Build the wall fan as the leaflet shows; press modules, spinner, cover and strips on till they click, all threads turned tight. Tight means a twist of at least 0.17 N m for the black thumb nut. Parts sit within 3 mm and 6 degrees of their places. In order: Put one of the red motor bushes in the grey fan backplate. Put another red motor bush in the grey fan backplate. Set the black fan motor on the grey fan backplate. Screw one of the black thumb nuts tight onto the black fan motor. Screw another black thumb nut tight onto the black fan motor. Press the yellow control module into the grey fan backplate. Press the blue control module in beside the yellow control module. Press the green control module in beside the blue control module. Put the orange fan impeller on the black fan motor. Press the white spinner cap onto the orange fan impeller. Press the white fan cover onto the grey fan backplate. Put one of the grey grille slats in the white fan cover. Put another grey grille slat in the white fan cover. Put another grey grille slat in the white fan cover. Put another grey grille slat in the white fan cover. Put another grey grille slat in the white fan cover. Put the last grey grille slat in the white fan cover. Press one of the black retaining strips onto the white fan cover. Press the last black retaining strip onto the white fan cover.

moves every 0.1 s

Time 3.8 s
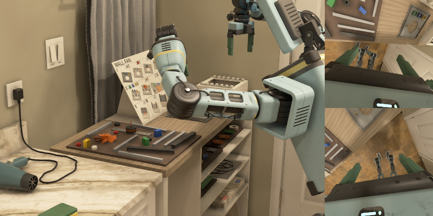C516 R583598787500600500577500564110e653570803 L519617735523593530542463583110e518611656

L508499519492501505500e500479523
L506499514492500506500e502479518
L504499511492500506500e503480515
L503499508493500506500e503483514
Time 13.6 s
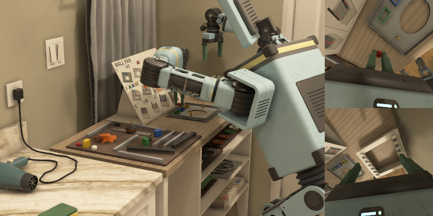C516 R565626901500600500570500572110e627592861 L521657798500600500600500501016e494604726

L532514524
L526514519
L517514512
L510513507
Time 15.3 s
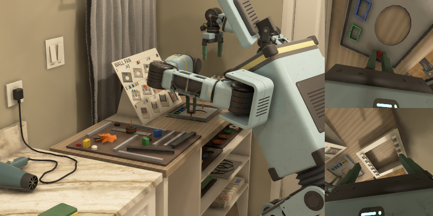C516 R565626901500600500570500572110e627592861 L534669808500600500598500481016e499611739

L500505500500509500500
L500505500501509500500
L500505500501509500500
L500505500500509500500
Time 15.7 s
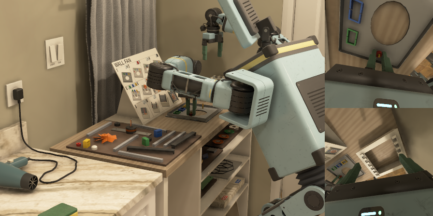C516 R565626901500600500570500572110e627592861 L533672808500600500595500468016e498612739

L501505500500509500500
L501504500500507500500
L500502500
hold
hold
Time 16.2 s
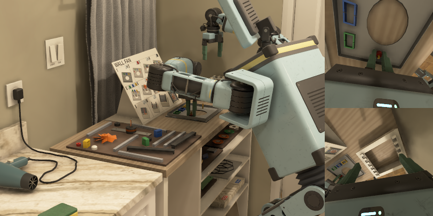C516 R565626901500600500570500572110e627592861 L534673808500600500592500460016e498613739

L500500500500500500510
L500500500500500500509
hold
hold
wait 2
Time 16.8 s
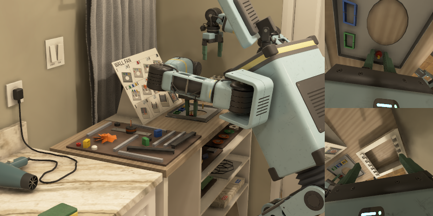C516 R565626901500600500570500572110e627592861 L534673808500600500592500460025e498613739

L500491500
L499482499500500500507
L493475495500498500500
L486475488499496500500e495484485
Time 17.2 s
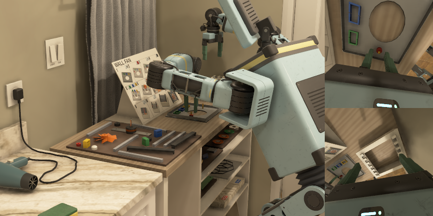C516 R565626901500600500570500572110e627592861 L533666807500600500592500461032e498610738

L475479479500492500500
L466485471500490500500
L461490467500488500500
L461492467499488500500e488496459
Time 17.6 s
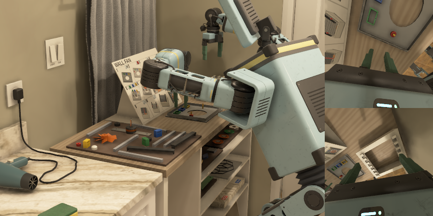C516 R565626901500600500570500572110e627592861 L519659796500600501597500475032e492606723

L461494467499488500500
L461494467500488500500
L461495466500488500500
L461496466499488500500
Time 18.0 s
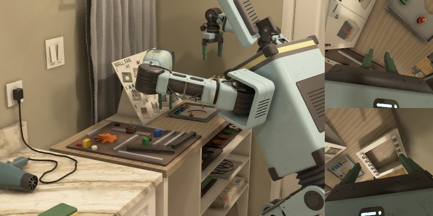C516 R565626901500600500570500572110e627592861 L502657781500600500600500493032e489607705

L460497467499488500500e499500463
L460498467500487501500
L461497467500487501500
L461498466499488500500
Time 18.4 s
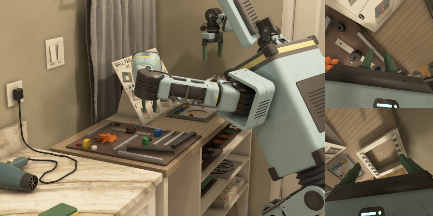C516 R565626901500600500570500572110e627592861 L485655766500600500599500512032e489608689

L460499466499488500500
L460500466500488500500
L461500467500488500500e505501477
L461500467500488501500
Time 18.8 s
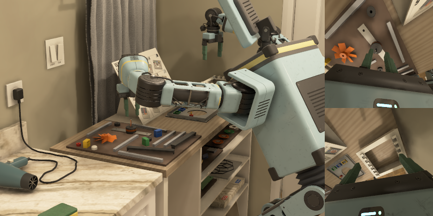C516 R565626901500600500570500572110e627592861 L468655751501600500595499530032e491610678

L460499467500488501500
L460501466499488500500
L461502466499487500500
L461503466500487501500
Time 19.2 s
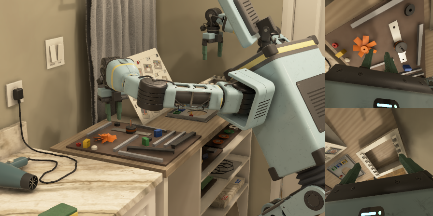C516 R565626901500600500570500572110e627592861 L451655737501600500588499547032e492612672

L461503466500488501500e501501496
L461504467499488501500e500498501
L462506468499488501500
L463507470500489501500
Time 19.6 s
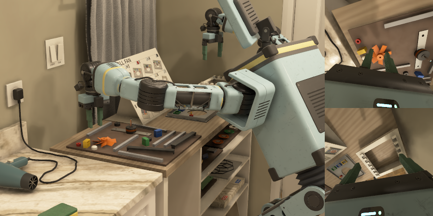C516 R565626901500600500570500572110e627592861 L434657722501600500578500563032e492613672

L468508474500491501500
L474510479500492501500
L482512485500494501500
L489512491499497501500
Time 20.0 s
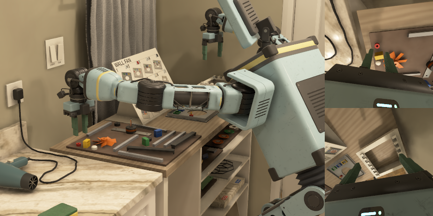C516 R565626901500600500570500572110e627592861 L423662712500600501569499572032e491614676

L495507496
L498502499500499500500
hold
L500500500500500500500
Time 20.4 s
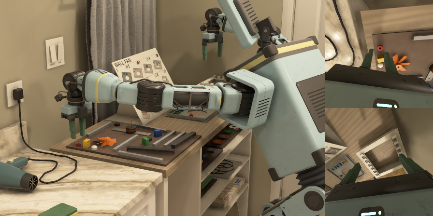C516 R565626901500600500570500572110e627592861 L421663711500600500568500573032e490615677

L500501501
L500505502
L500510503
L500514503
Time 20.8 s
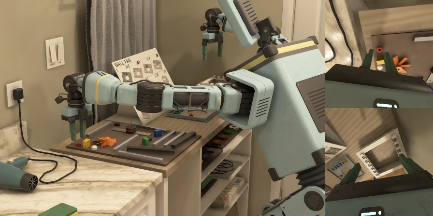C516 R565626901500600500570500572110e627592861 L421666712500600500569500573032e490616677

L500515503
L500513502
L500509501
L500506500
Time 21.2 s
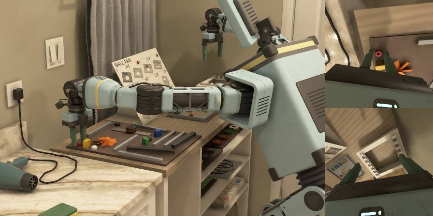C516 R565626901500600500570500572110e627592861 L421671713500600500569500573032e490618677

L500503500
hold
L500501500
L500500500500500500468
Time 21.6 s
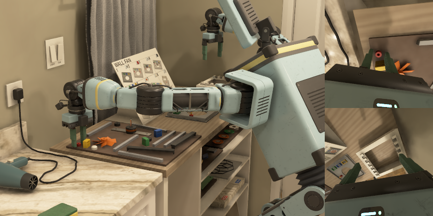C516 R565626901500600500570500572110e627592861 L421672713500600500569500573032e490618677

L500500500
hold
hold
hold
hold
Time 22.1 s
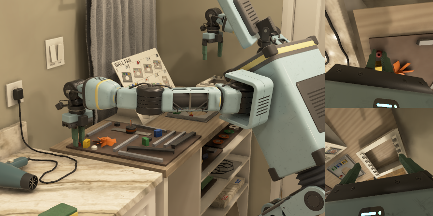C516 R565626901500600500570500572110e627592861 L421672713500600500569500573017e490618677

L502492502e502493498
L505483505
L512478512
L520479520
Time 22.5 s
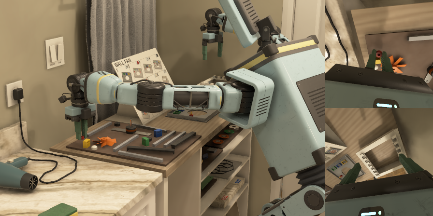C516 R565626901500600500570500572110e627592861 L425665716500600500569500573017e491615676

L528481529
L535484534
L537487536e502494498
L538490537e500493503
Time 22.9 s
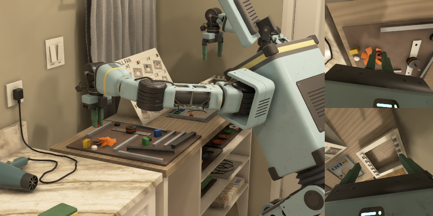C516 R565626901500600500570500572110e627592861 L440658731499600500569501573017e492613674

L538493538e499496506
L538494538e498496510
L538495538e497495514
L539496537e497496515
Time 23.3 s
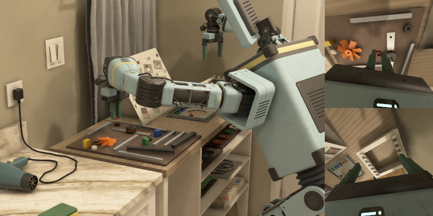C516 R565626901500600500570500572110e627592861 L456656747499600499569501573017e491611678

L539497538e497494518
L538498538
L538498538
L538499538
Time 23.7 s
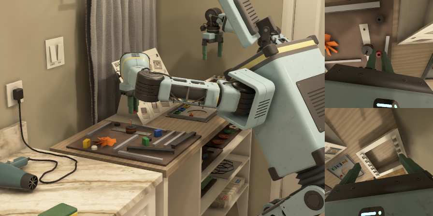C516 R565626901500600500570500572110e627592861 L473655764499600499569501573017e489609688

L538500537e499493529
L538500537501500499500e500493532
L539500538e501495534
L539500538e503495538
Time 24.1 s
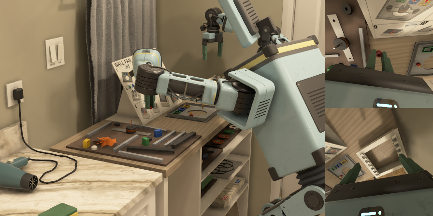C516 R565625901500600500570500572110e627592861 L490655781500600500569500573017e489606702

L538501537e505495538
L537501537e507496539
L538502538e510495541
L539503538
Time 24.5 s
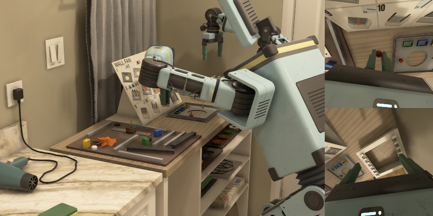C516 R565626901500600500570500572110e627592861 L507656797500600500569500573017e492604719

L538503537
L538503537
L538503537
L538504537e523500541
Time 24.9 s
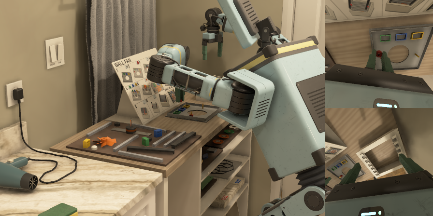C516 R565626901500600500570500572110e627592861 L523657814500600500568500573017e499604738

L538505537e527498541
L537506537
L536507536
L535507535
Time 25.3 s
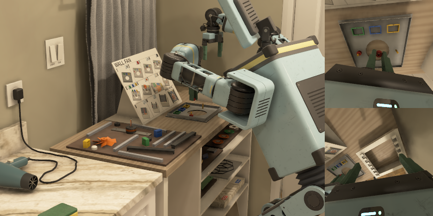C516 R565626901500600500570500572110e627592861 L539660830500600500569500573017e512605755

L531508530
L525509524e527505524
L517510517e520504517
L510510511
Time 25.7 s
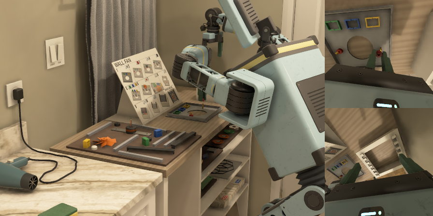C516 R565626901500600500570500572110e627592861 L549664839500600500568500573017e523608766

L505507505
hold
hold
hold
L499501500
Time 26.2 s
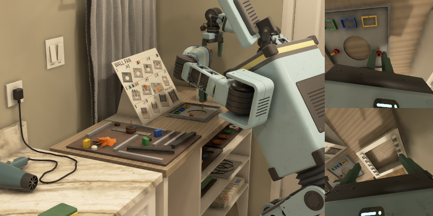C516 R565626901500600500570500572110e627592861 L550665840500600500569500573017e524609767

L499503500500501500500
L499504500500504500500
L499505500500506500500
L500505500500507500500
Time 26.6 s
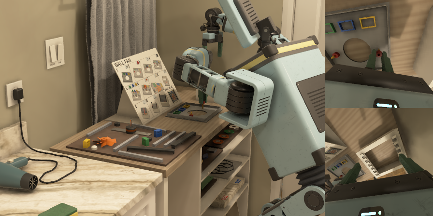C516 R565626901500600500570500572110e627592861 L549667840500600500573500568017e524610767

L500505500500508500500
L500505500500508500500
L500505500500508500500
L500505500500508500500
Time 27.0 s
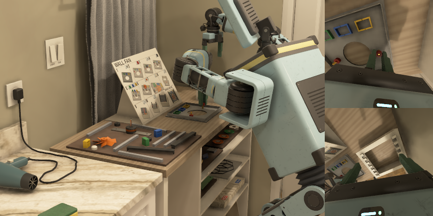C516 R565626901500600500570500572110e627592861 L549669840500600500581500559017e524612767

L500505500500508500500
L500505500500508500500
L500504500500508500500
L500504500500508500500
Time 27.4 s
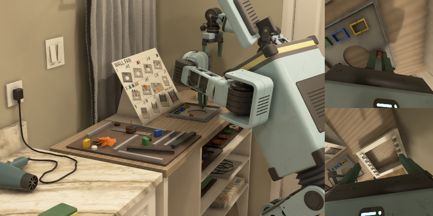C516 R565626901500600500570500572110e627592861 L549671840500600500588500548017e524613767

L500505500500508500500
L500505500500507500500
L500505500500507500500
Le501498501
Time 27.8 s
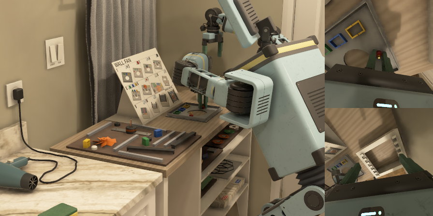C516 R565626901500600500570500572110e627592861 L549673840500600500592500539017e524615767

hold
hold
hold
L500500500500501500510
L500500500500501500509
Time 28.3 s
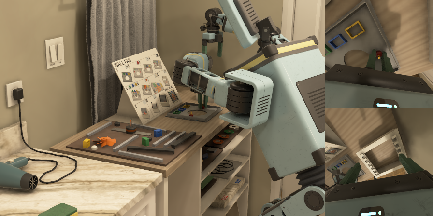C516 R565626901500600500570500572110e627592861 L549673840500600500592500538022e524614767

hold
hold
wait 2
L500491500
L499481499500500500532
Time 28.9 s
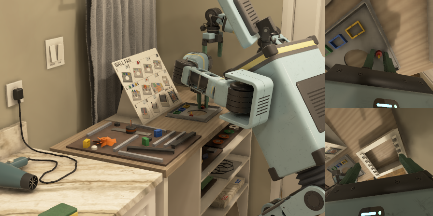C516 R565626901500600500570500572110e627592861 L549672840500600500593500538026e524613767

L495475494500501500500
L488474487500503500500
L477479475500507500500
L469485465500510500500e465488467
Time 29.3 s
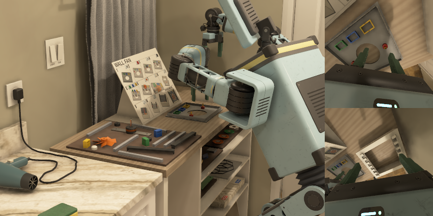C516 R565626901500600500570500572110e627592861 L544661834500600500594500533058e517608761

L464490461500510500500e464491463
L463492460500511500500e466495461
L464494459499511500500e469498459
L464495460499511500500e473499459
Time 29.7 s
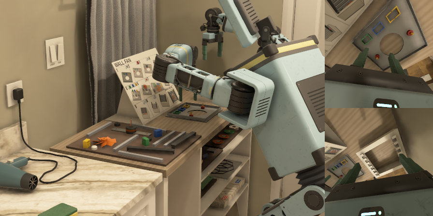C516 R565626901500600500570500572110e627592861 L528657817499600500599500517058e502605744

L464496460499511499500e476500458
L464495460500511500500e479500457
L463496460500511500500e482501457
L463496460500511500500
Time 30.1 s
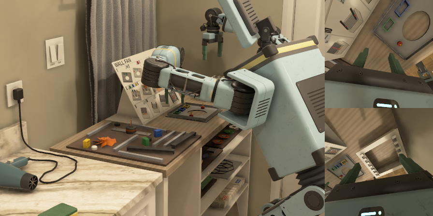C516 R565626901500600500570500572110e627592861 L513656799500600501600500500058e493606724

L464497460499511500500
L464497460499510500500
L464497460500510500500
L464498460500511500500e496504457
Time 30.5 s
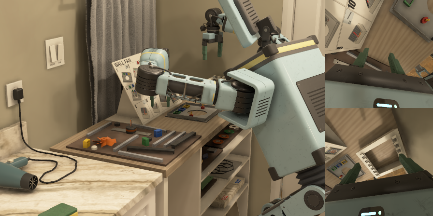C516 R565626901500600500570500572110e627592861 L497654781500600501599500484058e489608705

L463499460499511500500e499501459
L464500461499511500500
L464501461500511500500
L466502462500510501500
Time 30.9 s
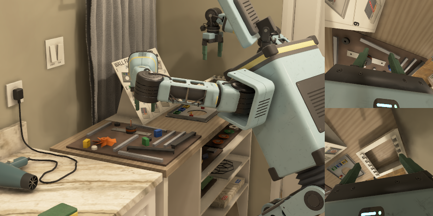C516 R565626901500600500570500572110e627592861 L481654764501600500595500468058e489610688

L470503467500509501500
L476504474500507500500
L483507481499505500500
L489509488499503500500
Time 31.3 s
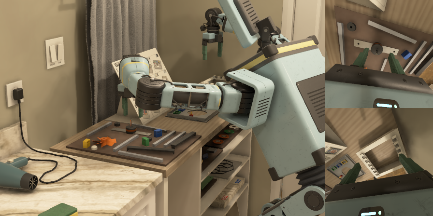C516 R565626901500600500570500572110e627592861 L471656752500600500590500457058e490613678

L495507495
L498502499
L500500500500500501500
hold
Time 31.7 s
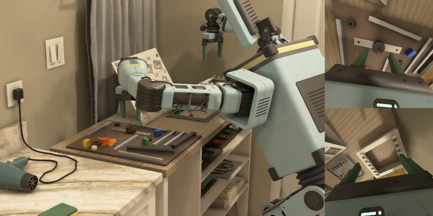C516 R565626901500600500570500572110e627592861 L469658751500600500590500456058e490614677

hold
L500502500
L500505501e501499499
L500509500e500500499
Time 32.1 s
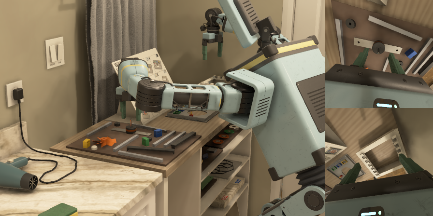C516 R565626901500600500570500572110e627592861 L469659751500600500590500457058e491614677

L500511500e500502499
L500514500e500504499
L500516500e500505499
L500516500e500504498
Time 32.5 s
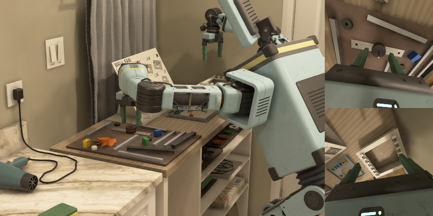C516 R565626901500600500570500572110e627592861 L469665751500600500590500457058e490616677

L500514500
L500511500
L500509500
L500506500
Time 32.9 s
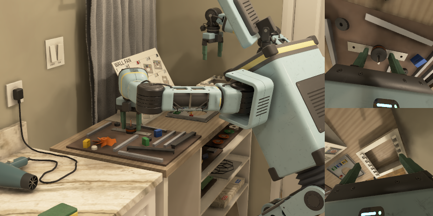C516 R565626901500600500570500572110e627592861 L469670751500600500590500456058e490617677

L500503500
L500501500
L500501500500500500460
L500500500500500500460
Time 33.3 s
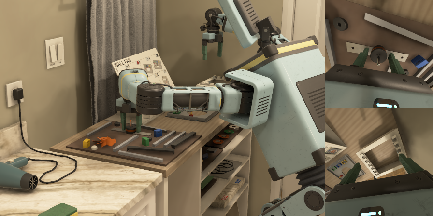C516 R565626901500600500570500572110e627592861 L469671751500600500590500456057e490617677

L500500500500500500460
L500500500500500500460
L500500500500500500490
L500500500500500500490
L500500500500500500490
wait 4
L500491501
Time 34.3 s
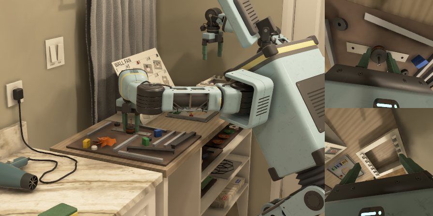C516 R565626901500600500570500572110e627592861 L469671751500600500590500456043e490617677

L502481502500499500500
L506471506501496500500
L512466512500493500500
L521466521500488500500
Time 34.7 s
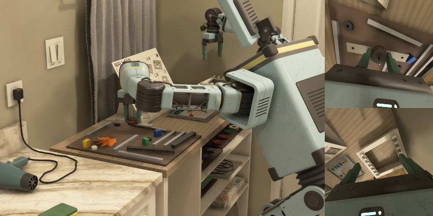C516 R565626901500600500570500572110e627592861 L472660753500600500592500462043e490614679

L529471530500483500500e497484526
L534478534500479500500e497485531
L536484536500478499500e498487534
L537490537500477499500e500487535
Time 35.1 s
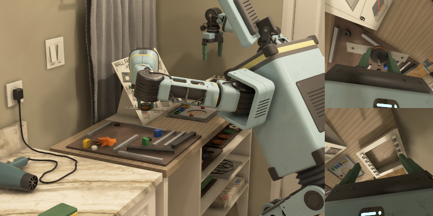C516 R565625901500600500570500572110e627592861 L486650767500600500600500490043e489608691

L537494537500477500500
L538497538500477500500
L538498538500477500500
L537502537500477500500e507492540
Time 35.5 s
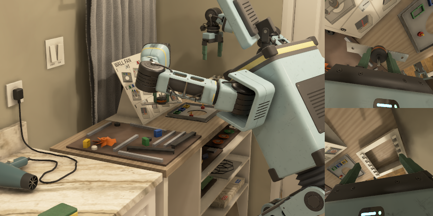C516 R565626901500600500570500572110e627592861 L502649784500600500597500525043e490604709

L537504538500476500500e510491541
L538506538500476499500e512495542
L538507537501477499500e514496540
L537508537501477500500
